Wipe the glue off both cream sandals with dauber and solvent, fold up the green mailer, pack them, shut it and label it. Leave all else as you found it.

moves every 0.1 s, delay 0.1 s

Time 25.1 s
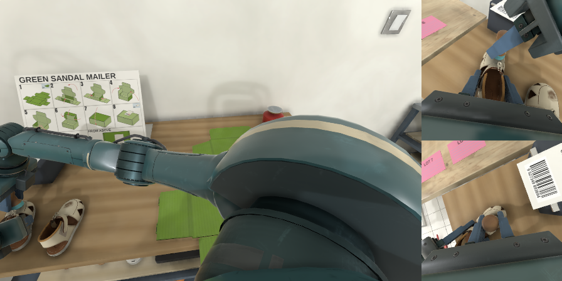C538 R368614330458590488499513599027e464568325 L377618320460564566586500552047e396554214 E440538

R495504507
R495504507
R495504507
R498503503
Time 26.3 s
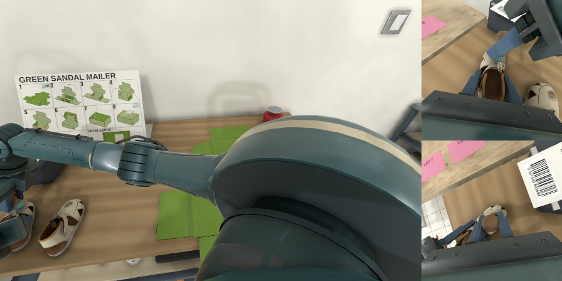C538 R369613329458590489499512599027e466570326 L377618320460564566586500552047e396554214 E440538

R498503502
R496504505
R495504507
R495504508
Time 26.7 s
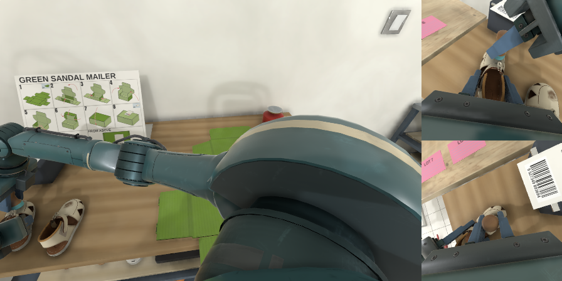C538 R368614330458590488499513599027e464568325 L377618320460564566586500552047e396554214 E440538

R495504507
R495504507
R495504507
R498503503
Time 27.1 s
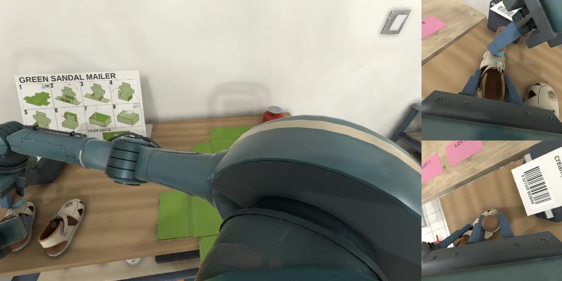C538 R366614333458590488499513599027e462565323 L377618320460564566586500552047e396554214 E440538

R502502498
R504502495
R505501493
R506501492
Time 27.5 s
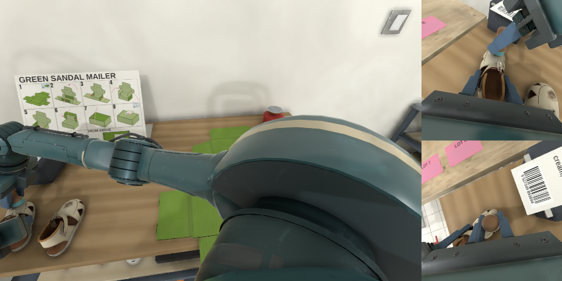C538 R367614331458590489500512599027e464568324 L377618320460564566586500552047e396554214 E440538

R505501492
R505501492
R504502493
R501502498
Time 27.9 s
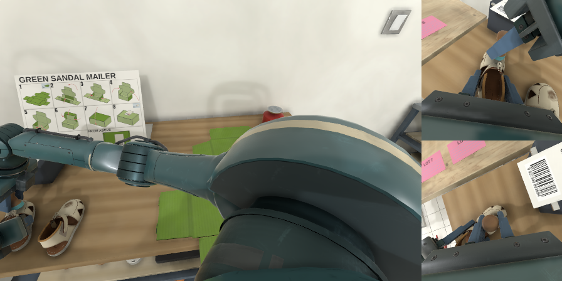C538 R369613329457590489500512599027e466570326 L377618320460564566586500552047e396554214 E440538

R498503502
R496504505
R495504507
R495504508
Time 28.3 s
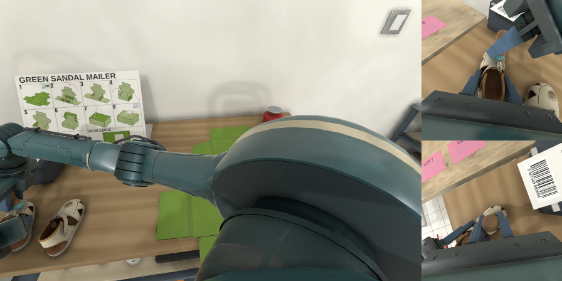C538 R368614330458590488499513599027e464568324 L377618320460564566586500552047e396554215 E440538

R495504508
R495504508
R495504507
R498503502
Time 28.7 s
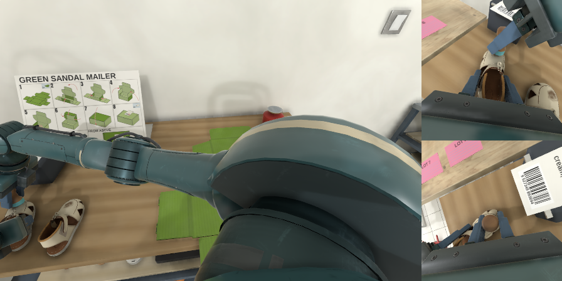C538 R366614333458590488499513599027e462565322 L377618320460564566586500552047e396554214 E440538

R502502497
R504502494
R505501493
R505501493
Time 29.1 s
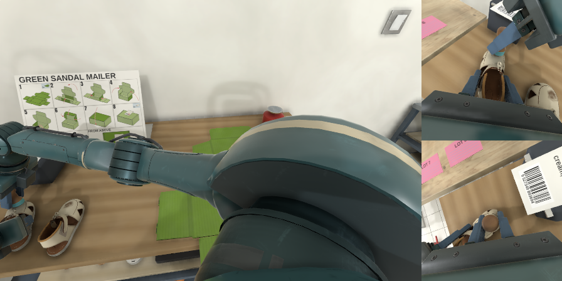C538 R367614331458590489499512599027e464568324 L377618320460564566586500552047e396554214 E440538

R505501492e506505506
R505501492 Le501497504
R505501493
R503502495
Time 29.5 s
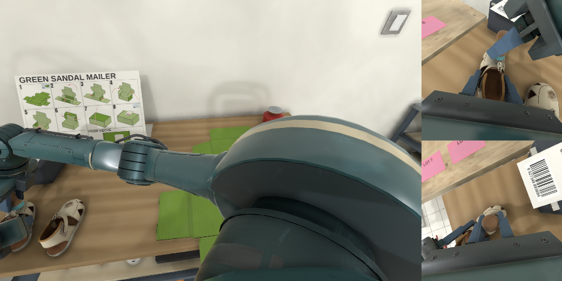C538 R369614328458590489499512599027e466570326 L377619320460564566586500552047e397553215 E440538

hold
hold
R499503501
R497504504
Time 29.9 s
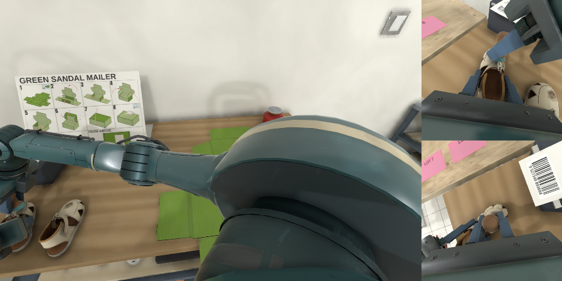C538 R369614329458590488499513599027e466570326 L377619320460564566586500552047e396553215 E440538

R495505506
R495505507
R495505508
R495505508
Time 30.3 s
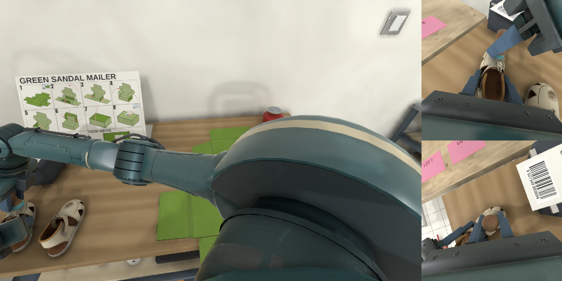C538 R367614331458590488499513599027e464567325 L377619320460564566586500552047e396554215 E440538

R495505508
R495505507
R498504503
R501503499
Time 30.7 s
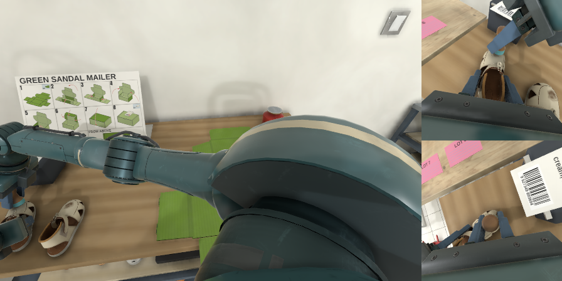C538 R366615333458590488499513599027e462565323 L377619320460564566586500552047e397554215 E440538

R504502495
R506502493
R506502492
R505502492
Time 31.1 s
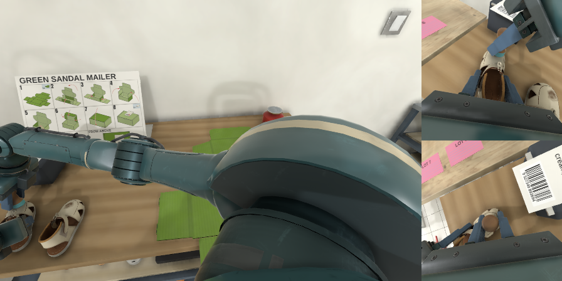C538 R368614331457590489500512599027e465568325 L377619320460564566586500552047e397553215 E440538

R505502492
R505502493
R501503497 L500503501
R498504502
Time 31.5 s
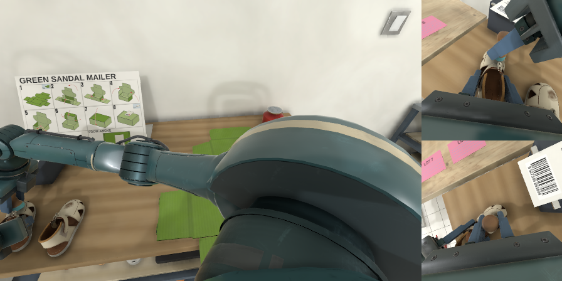C538 R369614329458590489499512599027e466570326 L377619320460564566586500552047e396553215 E440538

R496504505
R495505507
R494505508
R494505508
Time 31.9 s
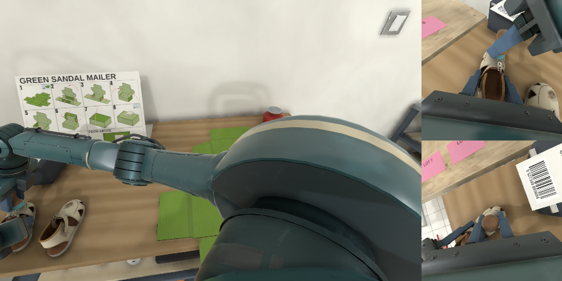C538 R367614331458590488499513599027e464567324 L377619320460564566586500552047e396554215 E440538

R494505508
R495504507
R499504503
R502503498
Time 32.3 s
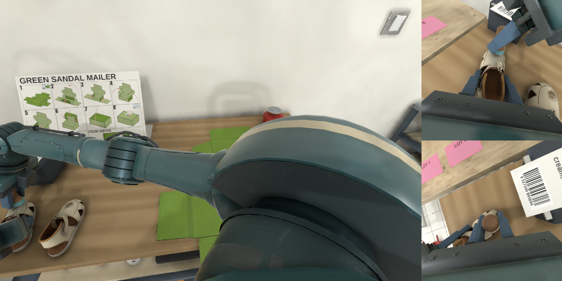C538 R366615333458590488499513599027e462565323 L377619320460564566586500552047e397554215 E440538

R504502495
R506502493
R506502493
R505502492
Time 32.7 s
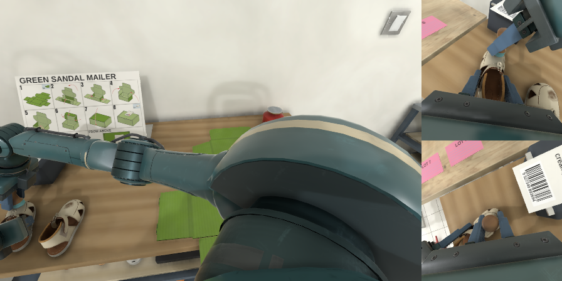C538 R368614330457590489500512599027e465569325 L377619320460564566586500552047e397553215 E440538

R505502492
R504502493
R501503497
R498504501
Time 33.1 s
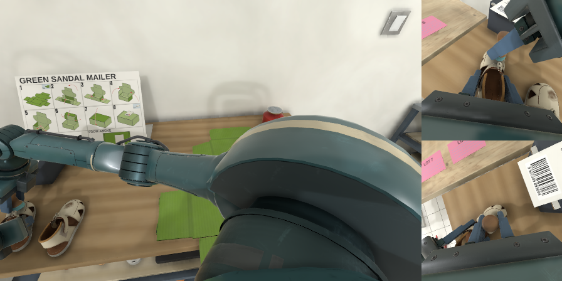C538 R369614329458590489499512599027e466570326 L377619320460564566586500552047e397553215 E440538

R496504505
R495504507
hold
hold
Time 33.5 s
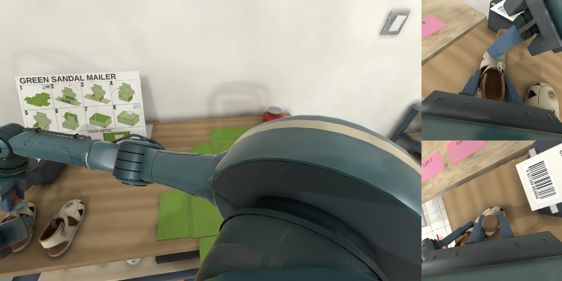C538 R368614330458590488499513599027e464568325 L377619320460564566586500552047e397554215 E440538

hold
R497504504
R495504507
R494504508
R495504507
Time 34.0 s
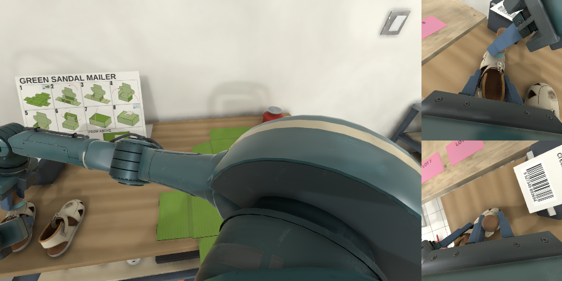C538 R367615332458590488499513599027e462566323 L377619320460564566585500552047e397554215 E440538

R499503502
R502502498
R504502495
R505501493
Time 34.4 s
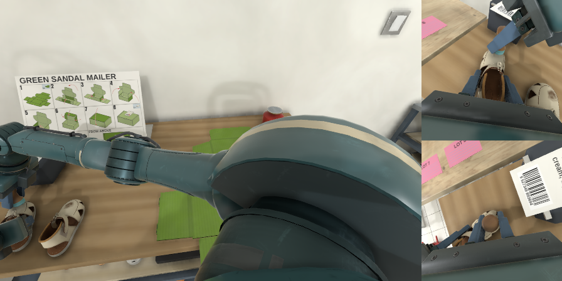C538 R367615332458590489499512599027e463567324 L377619320460564566586500552047e397553215 E440538

R505501492
R505501492
R505501493
R504502494
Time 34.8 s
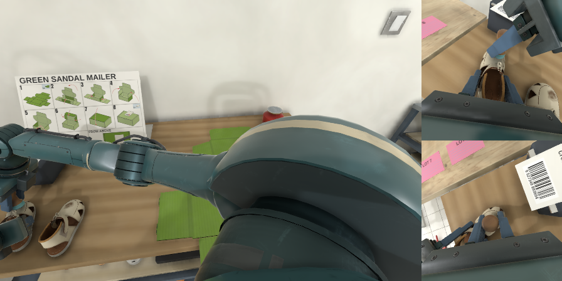C538 R368614329458590489500512599027e466570325 L377619320460564566586500552047e397553215 E440538

R501502498
R498503502
R496504505
R495504507
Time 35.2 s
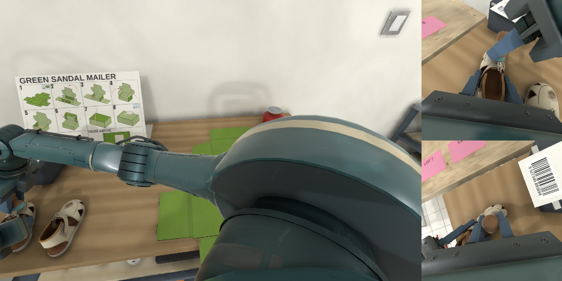C538 R368614329458590488499513599027e465569325 L377619320460564566586500552047e397554215 E440538

R495504508
R495504508
R494504508
R495504507
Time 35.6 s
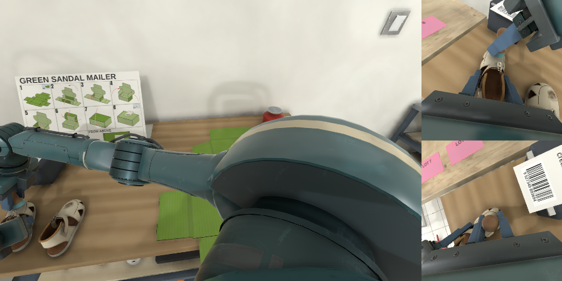C538 R366615332458590488499513599027e462566323 L377619320460564566585500552047e397554215 E440538

R498503502
R502502498
R504502495
R505501493
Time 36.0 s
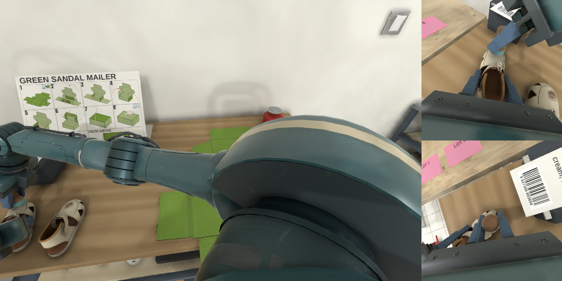C538 R366615332458590489499512599027e463567324 L377619320460564566586500552047e397553215 E440538

R505501492
R505501492
R505501493
R504502494
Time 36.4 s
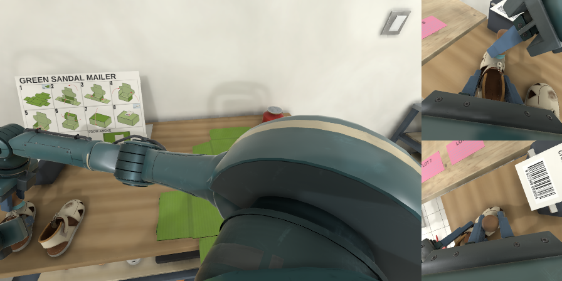C538 R368614329458590489499512599027e466570325 L377619320460564566585500552047e397553215 E440538

R501502498
R498503502
R496503505
R495502507500501500500
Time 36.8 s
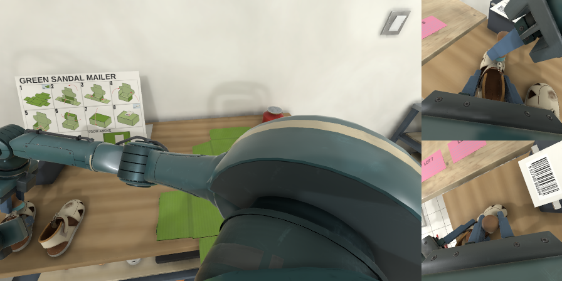C538 R369614329458590488499513599027e465569325 L377619320460564566585500552047e397554215 E440538

R497491506500505500500
R499477505500508500500
R501468504500509500500
R502470503500509500500
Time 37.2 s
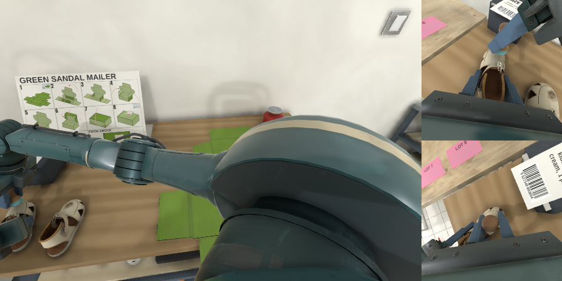C538 R368606331457590492509513599027e465567326 L377619320460564566586500552047e397553215 E440538

R500482502500506500500
R499494501
hold
hold
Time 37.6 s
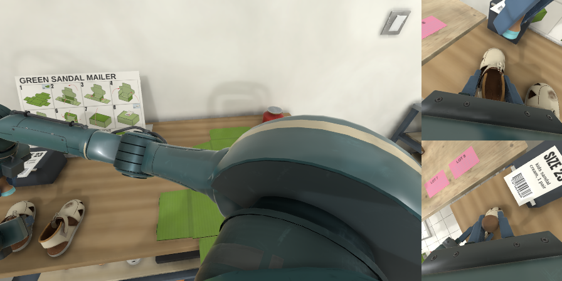C538 R368601332457590494514513598027e465565327 L377619320460564566586500552047e397553215 E440538

hold
hold
R499501499
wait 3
R504492500e504498508 L500502500499500500517
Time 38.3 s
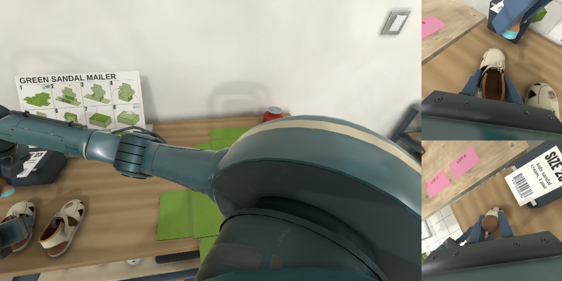C538 R368602332457590494514513598027e465565327 L377619320460564566586500552047e397553215 E440538

R509485500500501500500
R517489502 L500500501500500500500
R523498501500501501500 L502496499
R526504501500502501500 L507484490
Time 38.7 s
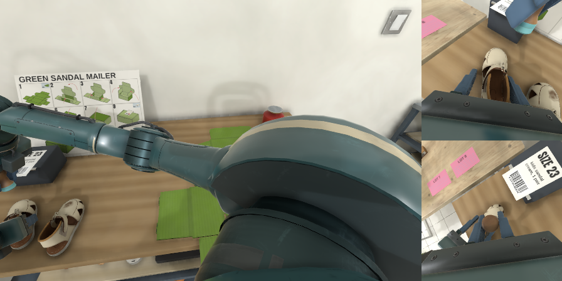C538 R375597332456590495515513598027e471568333 L378618320460564565586500552064e397553215 E440538

R526504500499502501500 L513470480
R525504500 L518464476500501499500
R526505501500501500500 L521465478500504499500
R526505501500502500500 L527469484500509500500
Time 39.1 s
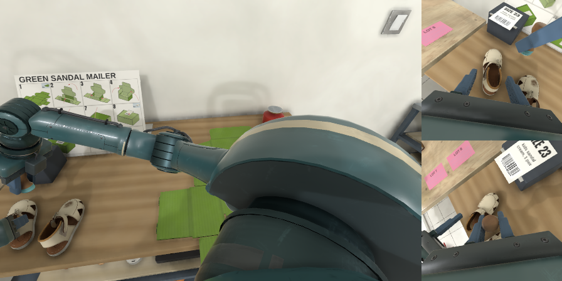C538 R386599332455589496517513598027e481574339 L385604311462564567587500550064e392543204 E440538

R525504501499502501500 L533474488500514500500
R525504501 L537485491500517500500
R526505501500501500500 L537499492500517500500
R526505501500502500500 L538514493500517500500
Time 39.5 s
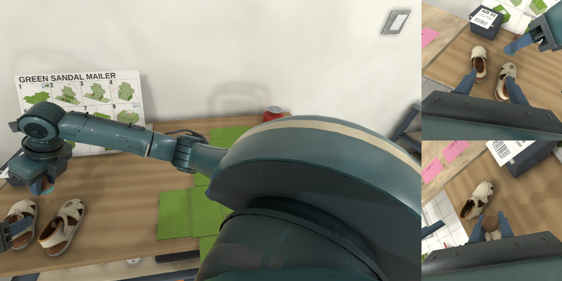C538 R397600332454589497520514597027e491579343 L400597306478564574596500529064e391538197 E440538

R523504501 L535522493499516499500
R514502501 L523516495499510499500
R505501501500500500500 L508506498
hold
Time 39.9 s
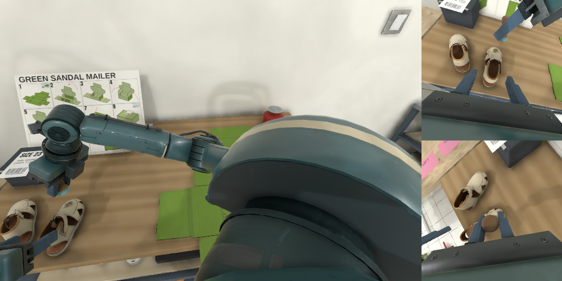C538 R404601333453588497521514597027e498581345 L410603304489565576599500514064e391541196 E440538

hold
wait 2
L499500500
L499500499
hold
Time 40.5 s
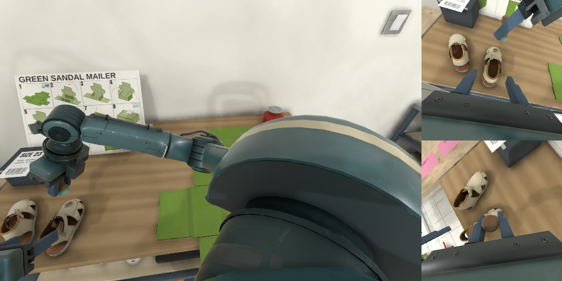C538 R404601333453588497521514597027e498581345 L409603304489565576599500514064e391541196 E440538

hold
hold
L500510512500498500500
L499521524500495500500
L499524526
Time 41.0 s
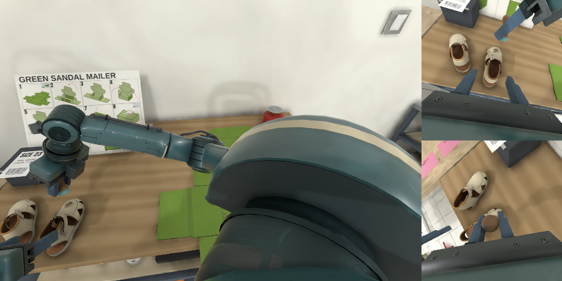C538 R404601333453588497521514597027e498581345 L409608309487565575598500518064e392545201 E440538

L498522520
L497520517501499501500
L497519516
L498512510
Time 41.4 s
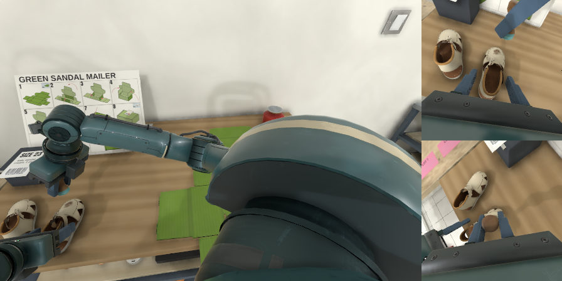C538 R404601333453588497521514597027e498581345 L408617317485564575598500519064e395553209 E440538

L499504503
hold
L500499500500500500460
L500500500500500500460
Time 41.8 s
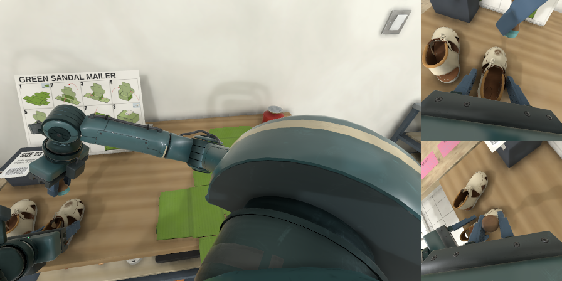C538 R404601333453588497521514597027e498581345 L408618318485564575598500520063e395554210 E440538

L500500500500500500460
L500500500500500500460
L500500500500500500490
L500500500500500500490
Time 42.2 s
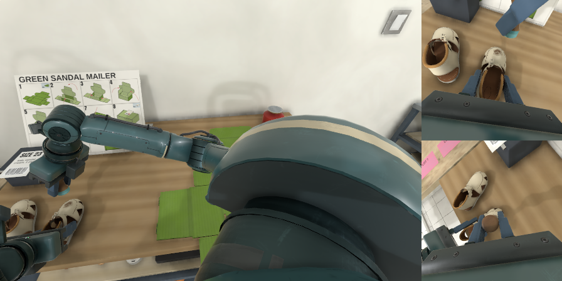C538 R404601333453588497521514597027e498581345 L408618318485564575598500520047e395554210 E440538

L500500500500500500490
L500501500
L500503500
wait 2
R499510499500498500500
R498520497500495500500
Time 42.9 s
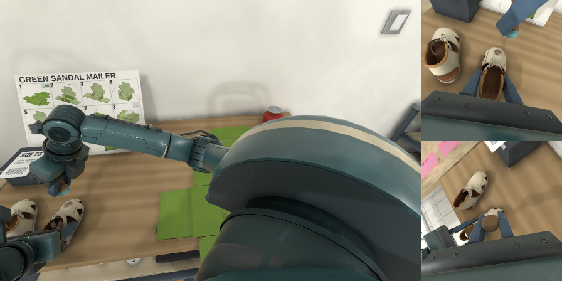C538 R404603333453588497520514597027e498581345 L408618318485564576598500520047e395554210 E440538

R498525496499493500500
R498523497500493501500
R499520499500496500500
R499515500
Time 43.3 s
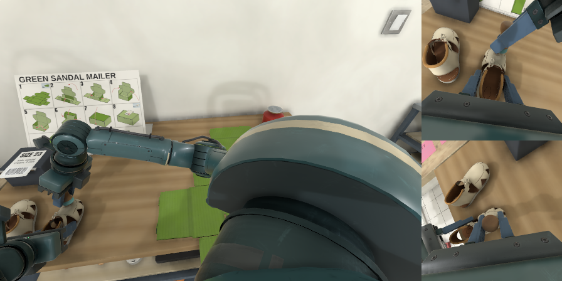C538 R403612331454588492511514598027e500585343 L408618318485564576598500520047e395554210 E440538

R499508500
R500505500500500500500
hold
hold
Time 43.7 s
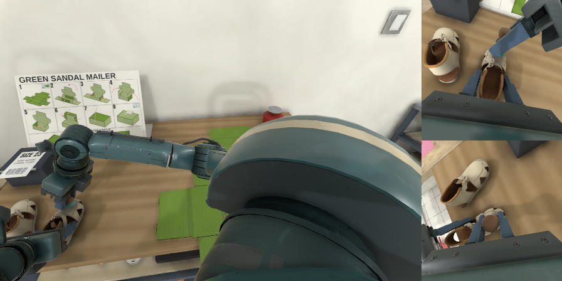C538 R403613331453588492511514598027e500585343 L408618318485564576598500520047e395554210 E440538

R499504503
R499504506
R498505509
R498505509
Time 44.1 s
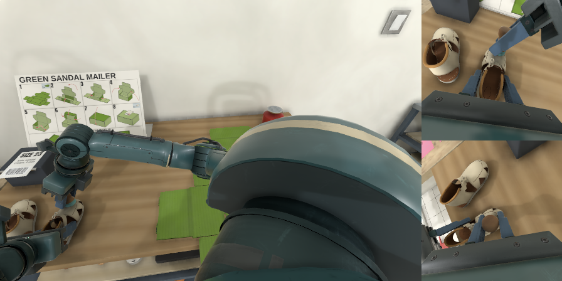C538 R402614333453588492511515598027e500585344 L408618318485564576598500520047e395554210 E440538

R499504504
R501503498
R502502494
R502502491
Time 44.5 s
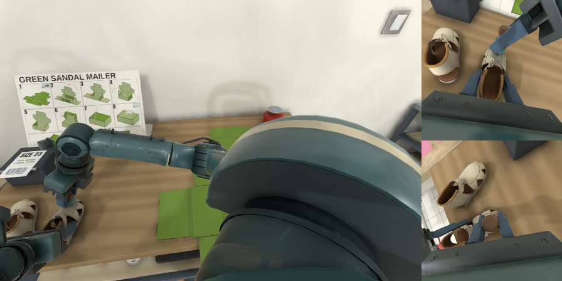C538 R402614333453588493511514598027e500585343 L408618318485564576598500520047e395554210 E440538

R502502490
R502502490
R502502490
R502502491
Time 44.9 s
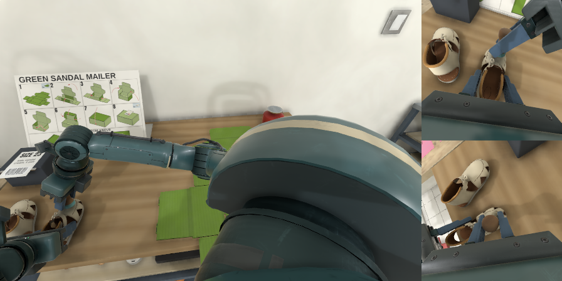C538 R403613330453588493511514598027e500585343 L408618318485564576598500520047e395554210 E440538

R501503495
R500503501
R499504505
R498504508
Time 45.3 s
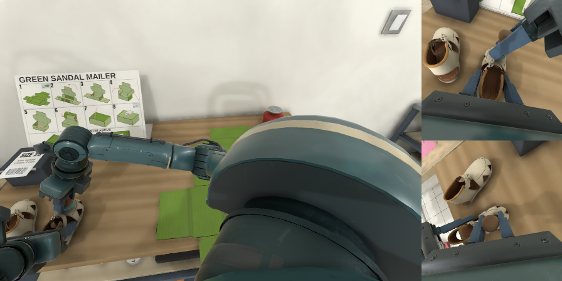C538 R403613330453588492511515598027e500585343 L408618318485564576598500520047e395554210 E440538

R498505510
R498505510
R498505510
R498505509
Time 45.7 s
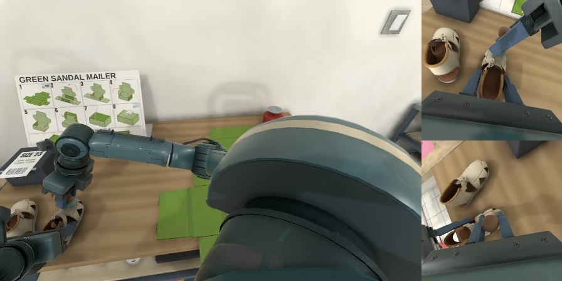C538 R402614333453588492511515598027e500585343 L408618318485564576598500520047e395554210 E440538

R499504503
R501503498
R502502494
R502502491
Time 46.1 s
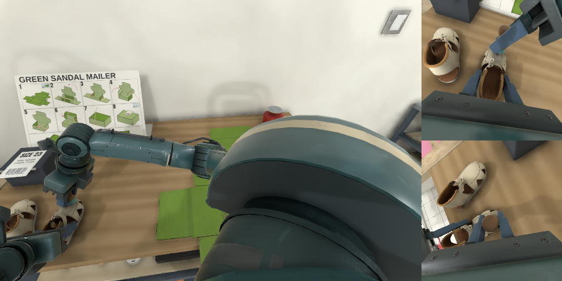C538 R402614333453588493511514598027e500585343 L408618318485564576598500520047e395554210 E440538

R502502490
R502502490
R502502490
R502502491
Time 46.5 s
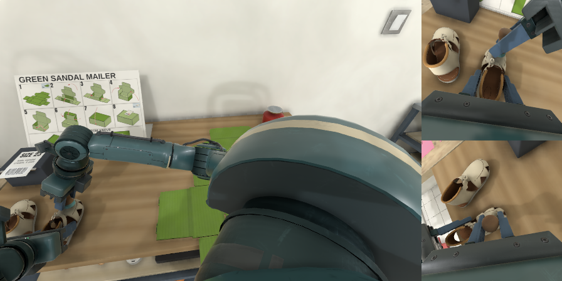C538 R403613330453588493511514598027e500586343 L408618318485564576598500520047e395554210 E440538

R501503495
R500503501
R499504505
R498504508
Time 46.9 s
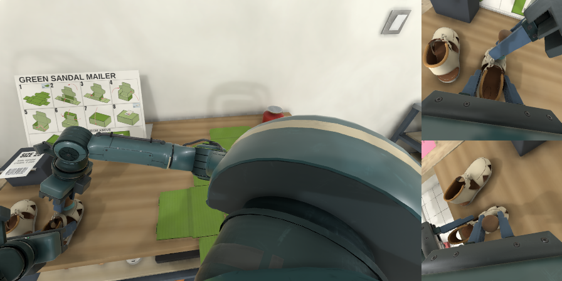C538 R403613330453588492511515598027e500586343 L408618318485564576598500520047e395554210 E440538

R497505510
R498505510
R498505509
R498505509
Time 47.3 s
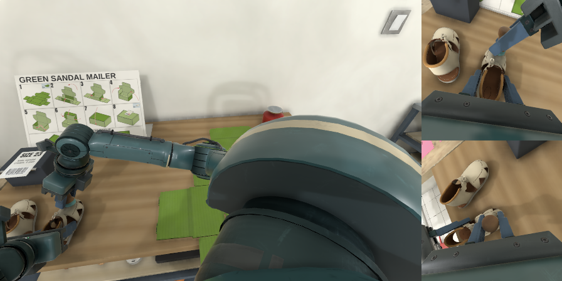C538 R402614333453588492511515598027e500585343 L408618318485564576598500520047e395554210 E440538

R499504504
R501503498
R502502494
R503502491
